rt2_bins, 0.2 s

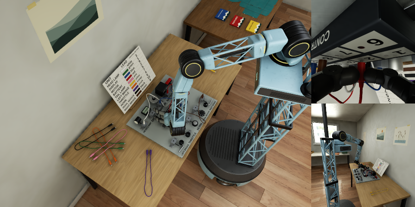R 607 149 62, 34 -72 -61, 91 40 3, 5, tips 0 -17 158, 30 94 176, 0 11 161, -30 94 177. Base. Camera 468 1057 1657, 13 -51 -85, -97 -26 0

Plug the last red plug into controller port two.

0 128 128 128 128 128 128 255 128 130 126 128 128 128 128 125 125 128 128 128 128 128 128
